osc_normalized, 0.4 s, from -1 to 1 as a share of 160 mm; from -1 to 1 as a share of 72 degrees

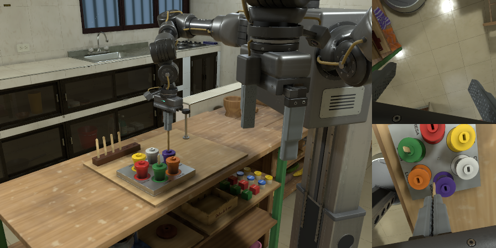R 349 -363 211, 3 1 -100, 51 -86 1, 2. L 381 423 491, 0 0 -100, 0 100 0, 110. Base. Camera 618 836 677, -26 -90 -35, -96 27 0

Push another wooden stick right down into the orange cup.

[-0.030, 0.159, -0.043, 0.000, 0.000, 0.000, 1.00, 0.000, 0.000, 0.000, 0.000, 0.000, 0.000, -1.00, 0.000, 0.000, 0.000]
